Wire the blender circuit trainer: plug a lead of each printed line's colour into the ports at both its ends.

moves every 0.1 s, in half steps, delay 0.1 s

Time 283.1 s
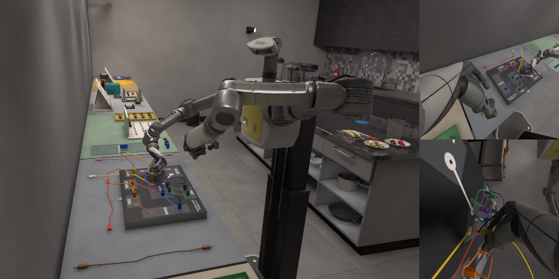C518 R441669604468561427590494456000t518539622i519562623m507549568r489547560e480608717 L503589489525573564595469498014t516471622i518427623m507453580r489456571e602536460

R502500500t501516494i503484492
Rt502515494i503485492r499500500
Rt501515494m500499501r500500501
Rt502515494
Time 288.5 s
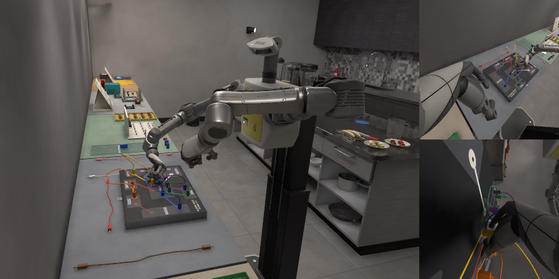C518 R440676604469561427589493456017t516528622i517575623m507547579r489544571e481612715 L501599490531574560595472484018t516474622i518425623m507453580r489456571e596537459

R522418547i500499500e511440553 L493554505501526506500
R519394542i500497500e507424552 L491556506501528508500
R513380531i500496500e505422541 L491554504501528508500
R507372518500502498500e501422531 L493554503501528506500
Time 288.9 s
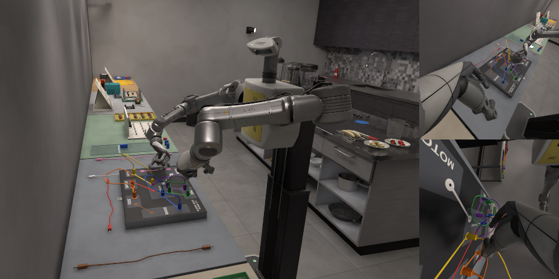C518 R444660613468561427589494455016t516529622i517575624m507547580r489544571e484600726 L500611490538575554591477466018t516474622i518425623m507453580r489456571e586541457

R502372511504504499500i500498500e498420524 L493554503501528506500
R498384510511514496500e497414518 L493552505503528507500
R496400513522526492500e496400511 L493550505503528507500
R490422523526536489500 L493550503503528507500
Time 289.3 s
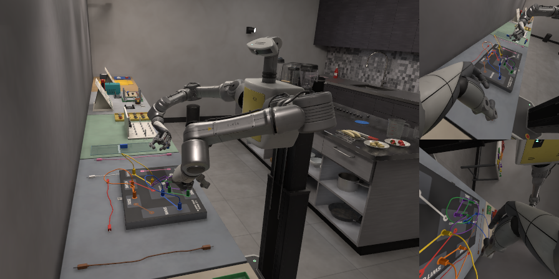C518 R444634616465565432587495450014t516529622i518572624m507547580r489544571e484582733 L498622490546576546583482448018t516474622i518425623m507453580r489456571e575547455

R481440535529542485500 L495552503503528507500
R474460544530546481500 L495552505503528507500
R467472549533548477500 L493552505503528507500e444538506
R465470549531550473500 L491552504503528507500e439536509
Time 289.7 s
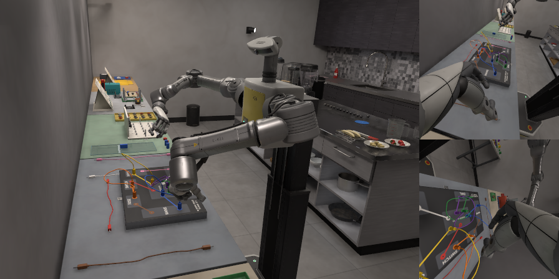C518 R440622624457581460568500427014t516529622i518572624m507547580r489544571e486563735 L497634490551577538571487431018t516474622i518425623m507453580r489456571e565554455

R465462547528552470500 L491554504505528505500
R468454541526554470500 L495556505505528505500
R473450538524554468500 L499556504503528505500
R473446536521556465500 L505556505503526505500
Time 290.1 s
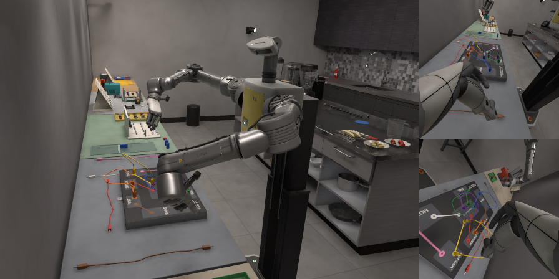C518 R433615635467594493537506407014t516529622i518572624m507547580r489544571e485555734 L495646491555578530556493417018t516474622i518425623m507453580r489456571e554563457

R471444535515556462500 L507556507503524505500
R471446535511556461500 L511556508504522503500
R471446535509556461500e482476476 L513556508504520503500e465542516
R473444538505556460500 L513556506504518503500e469538517
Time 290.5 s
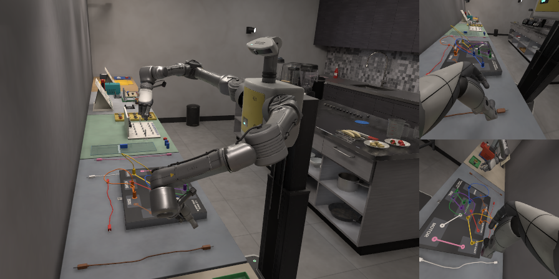C518 R427604643495599513500513401014t516529622i518572624m507547580r489544571e482550730 L496658491558579523540497408018t516474622i518425623m507453580r489456571e547572460

R474442540503556460500 L515556507504516503500
R486446544499558459500 L517552507502512502500
R503452549495558460500 L517550507
R531464554491560462500 L517544505
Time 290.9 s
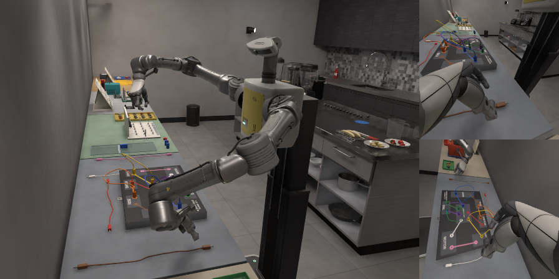C518 R423593651530595509464520409014t516529622i518572624m507547580r489544571e482546728 L499670493559579518529500404018t516474622i518425623m507453580r489456571e542580462

R557478555486560463500 L517540505
R576492550484558467500 L515534505
R583502546483554471500 L511530504e488520510
R577508534486544475500 L508524503
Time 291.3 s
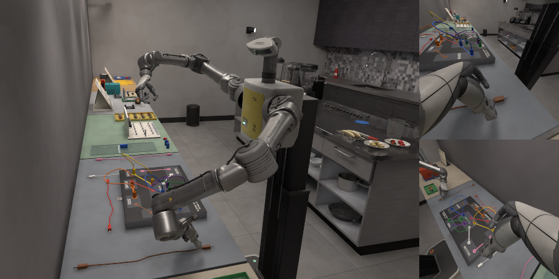C518 R437587662554581478432527432014t516529622i518572624m507547580r489544571e502540742 L502680494559579517529500404018t516474622i518425623m507453580r489456571e542587464

R560510525489532482500 L506518501
R536508513492518490500 L506512499
R515502505
hold
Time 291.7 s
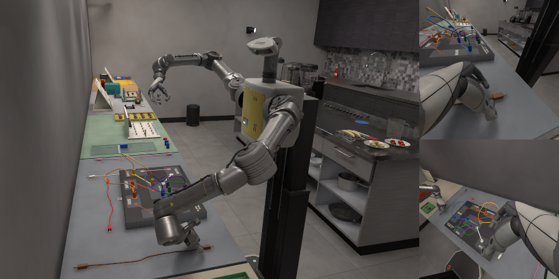C518 R447589666556573461422531445014t516529622i518572624m507547580r489544571e513538746 L503684494559579517529500404018t516474622i518425623m507453580r489456571e542588464

hold
hold
hold
R504498499
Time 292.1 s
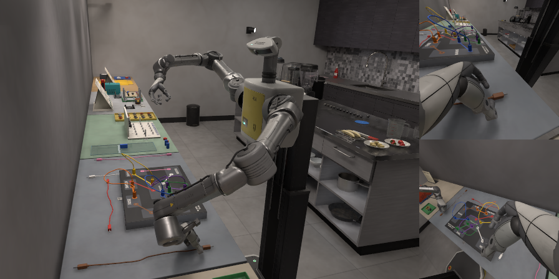C518 R447589666557573461422531445014t516529622i518572624m507547580r489544571e514537746 L503684494559579517529500404018t516474622i518425623m507453580r489456571e542588464

R505498497 L502498498
hold
L502498498
hold
hold
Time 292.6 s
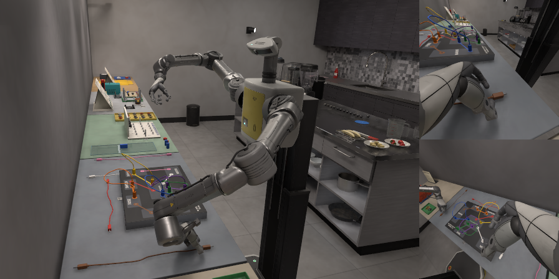C518 R447589666557573461422531445014t516529622i518572624m507547580r489544571e514537746 L503684494559579517529500404018t516474622i518425623m507453580r489456571e542588464

L514508502t500498500i500502500
L523516506t501495500i501505500
L525520507
L519518506t501496500i501505500
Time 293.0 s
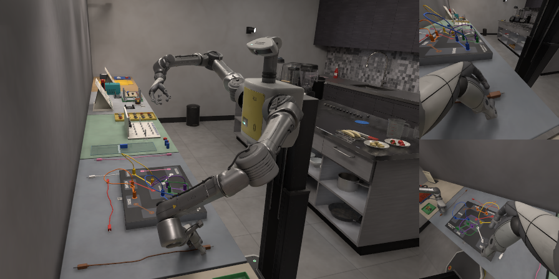C518 R447589666557573461423531445014t516529622i518572624m507547580r489544571e514537746 L506686494559579517529500404014t516471622i518428624m507453580r489456571e543589464

L514512502t501496500i500505500
L508508501t501496500i500505500
Li500505500
Lt500497501i500504501
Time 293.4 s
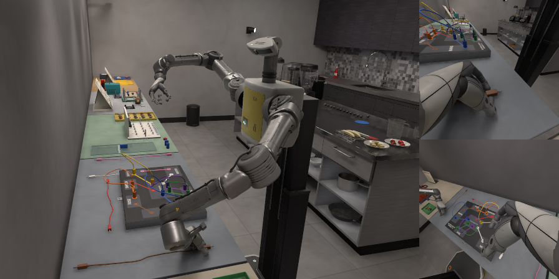C518 R448589666557573461422531445014t516529622i518572624m507547580r489544571e514537746 L508688495559579517529500404006t517466621i519434623m507453580r489456571e544590464

Lt500497501i500504501
Lt500497501i500504501
Lt501496500i501505500
Lt500494498i501506497
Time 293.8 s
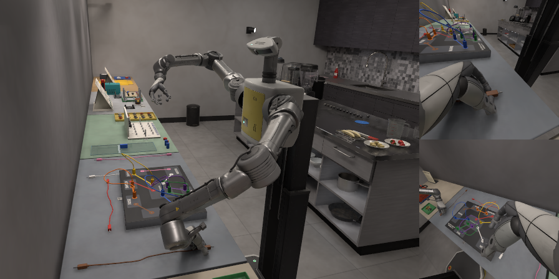C518 R448589666557573461422531445014t516529622i518572624m507547580r489544571e513537746 L508688495559579517529500404002t517464622i519437624m507453580r489456571e544590464

Lt502481492i504518489m500500497r500500498
Lt504470485i506527479r500500497
Lt504468484i507529478m500500496r500500497
L502498502t504467484m500500497r500500497
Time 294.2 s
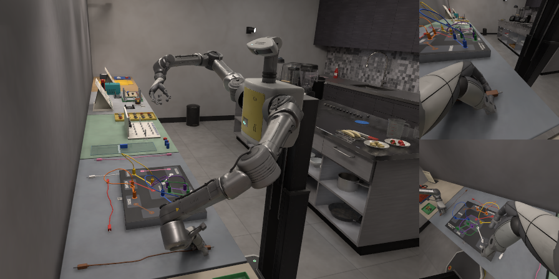C518 R447589666557573461423531445014t516529622i518572624m507547580r489544571e513537746 L508688495559579517529500404000t518463621i519439623m507453577r489456569e545590464

L499478506t504468484m500500497r500500497
L494452509502502502500t503470485i506528480m500500497r500500497e501466492
L485418514498506514500t503475488i505524484m500500497r500499497e513434482
L480392521495512526500t502480492i504519489m500500497r500499497e527414476
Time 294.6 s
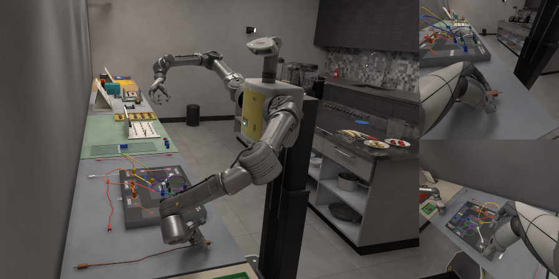C518 R447589666557573461423531445014t516529622i518572624m507547580r489544571e514537746 L506679496556581516527500404000t518462622i519439623m507453573r489456565e546583461

L475376528493518541500t501484494i503516491m500500497r500499497e541404475
Re496504499 L469378537493524552500t502480492i504519489m500500497r500499497e546410480
L459400545496526558500t502477490i505522486m500500497e537432488
L450428552499528561500t503474488i506524484m500499498r500499498
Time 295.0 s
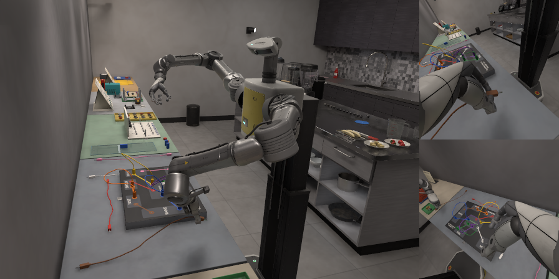C518 R448589666556573461422531445014t516529622i518572624m507547580r489544571e514537746 L499658502530595505513501401000t518462622i519439623m507453570r489455561e554567457

L441466554501528559500t503471485i506527481m500499498r500499499
L437492556505526560500t504468483i507529478m500498499
L435506557509526561500t504468483
L435510557511526563500t504468483
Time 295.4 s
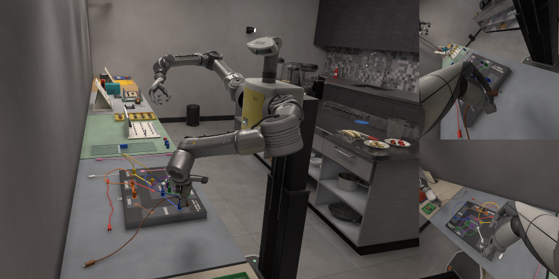C518 R447589666557573461423531445014t516529622i518572624m507547580r489544571e513537746 L484652514488599504492503400001t518462622i519439623m507451568r489454560e557563456

L432512559515526562500t504468483e485548503
L430512559518526560500t504468483
L422514563522526561500t504468483
L417520564522524557500t504468483
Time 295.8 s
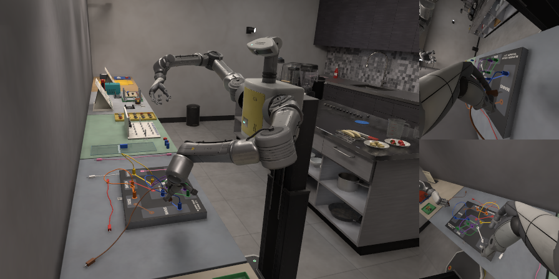C518 R448589666556573461422531445014t516529622i518572624m507547580r489544571e513537746 L467653527449584520470505405001t518462622i519439623m507451568r489454560e554572457

L422544559520520546500t504468483
L436566549516514533500t504468483e463620546
L464566530511506518500t504467483i507531477e475588538
L488550512t504467483e488550524
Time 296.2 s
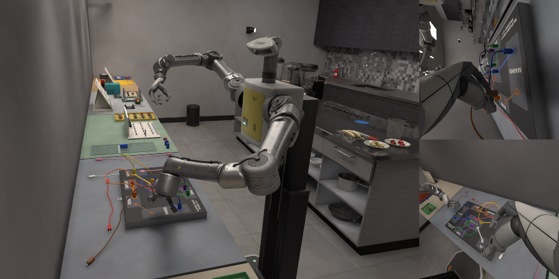C518 R447589666557573461422531445014t516529622i518572624m507547580r489544571e513537746 L451661540431562538456506411001t518462622i519439623m507451568r489454560e547596464

L502534502502500502500t504467483e493530515
L504524501t503472486i506528481m500500499
Lt503477489i505524485m500500498r500499498
Lt502482492i504519489
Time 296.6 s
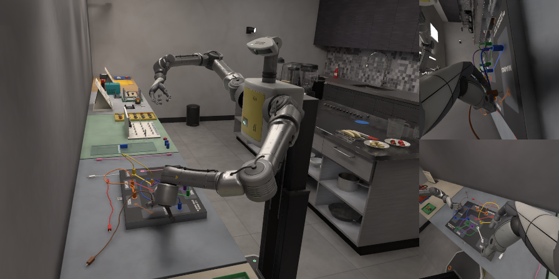C518 R448589666556573461422531445014t516529622i518572624m507547580r489544571e514537746 L450668541430560539455507411001t518462622i519439624m507451567r489454560e546603467

Lt501484494i503516491r500499499
L502500498t501484494m500500501r500500501
Lt501484494
Lt502484493
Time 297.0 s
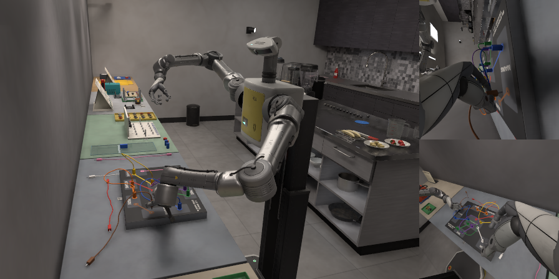C518 R447589666557573461423531445014t516529622i518572624m507547580r489544571e514537746 L450668541430560539456507411001t518462622i519439624m507451566r489453559e546604468

Lt502484494
L500500498t502484494
Lt502484494
L502498498t502484494
Lt502484494
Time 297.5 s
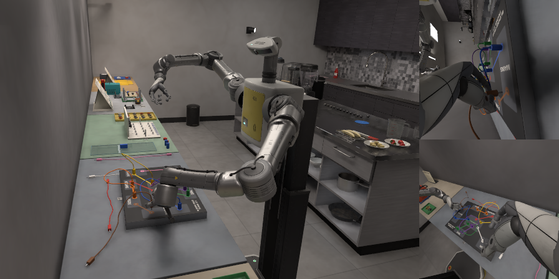C518 R447589666557573461422531445014t516529622i518572624m507547580r489544571e514537746 L450669540431560539456507411001t518462622i520439624m507451567r489453560e546604468

Lt502484494
L502502498t502484493
L504508499t502484493
L504512499t502484494
L502510498t502484494
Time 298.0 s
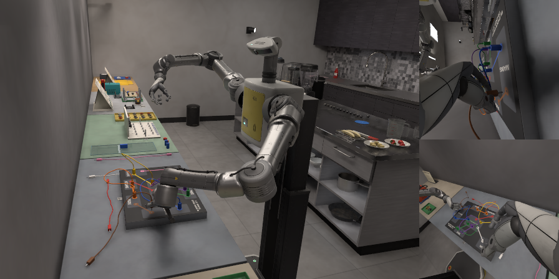C518 R447589666557573461422531445014t516529622i518572624m507547580r489544571e514537746 L450669540430560539456507411001t518462622i520439624m507451567r489453560e546604468

L502508500t502484494
L502506500t502484494
L502506500t502484494
L502506498t502484494
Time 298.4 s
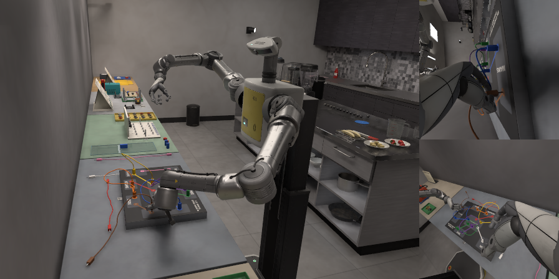C518 R447589666557573461422531445014t516529622i518572624m507547580r489544571e514537746 L450672540431560539456507411001t518462622i520439624m507451567r489453560e546606469

L502504498t502484493
L502504498t502484493
Lt502482493i503518490
Lt502479491i504521487
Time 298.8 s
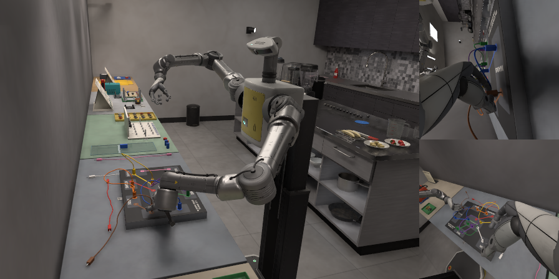C518 R448589666557573461422531445014t516529622i518572624m507547580r489544571e514537746 L450673540430560539456507411001t518462622i519439624m507451567r489453560e546607469

L502502498t503476489i505524485
Lt503473487i505527482
Lt504469484i507529479
Lt504467482i507531476
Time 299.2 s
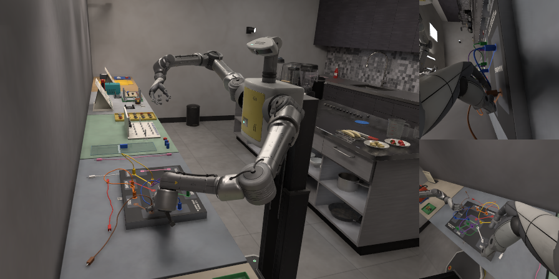C518 R447589666557573461422531445014t516529622i518572624m507547580r489544571e513537746 L450673540430560539456507411001t518462622i519439624m507451567r489453560e546607469

Lt504467482
Lt504467482
L502506500t504467482i507532476
L502514500t504467482
